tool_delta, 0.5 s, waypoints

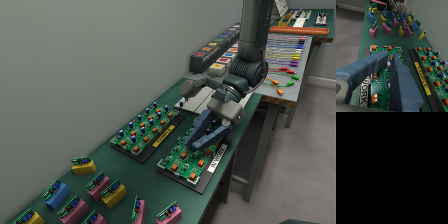R 27 365 353, -68 53 -51, -61 -1 79, 11. Base. Camera 424, -5 59 81, 100 9 0

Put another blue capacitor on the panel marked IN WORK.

R496499501500500500489 B500501500
